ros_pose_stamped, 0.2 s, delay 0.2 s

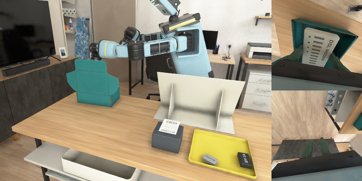R 496 -109 1032, 45 -3 -89, 6 100 0, 26. L 618 278 938, 4 20 -98, -97 25 1, 85. Base. Camera 318 1482 1350, 2 -93 -37, -100 -3 1
right_pose: {position: {x: 0.4956, y: -0.1095, z: 1.0318}, orientation: {x: 0.028, y: 0.973, z: -0.009, w: 0.229}}
right_gripper: {position: 0.0256}
left_pose: {position: {x: 0.6175, y: 0.2778, z: 0.9382}, orientation: {x: -0.609, y: 0.786, z: 0.068, w: 0.078}}
left_gripper: {position: 0.0846}
base: {forward: 0.0000, left: 0.0000, turn_left: 0.000}

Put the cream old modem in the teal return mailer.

right_pose: {position: {x: 0.4952, y: -0.1091, z: 1.0321}, orientation: {x: 0.027, y: 0.973, z: -0.009, w: 0.229}}
left_pose: {position: {x: 0.6466, y: 0.2745, z: 0.9197}, orientation: {x: -0.612, y: 0.785, z: 0.062, w: 0.078}}
left_gripper: {position: 0.0712}
base: {forward: -0.0002, left: 0.0001, turn_left: 0.000}
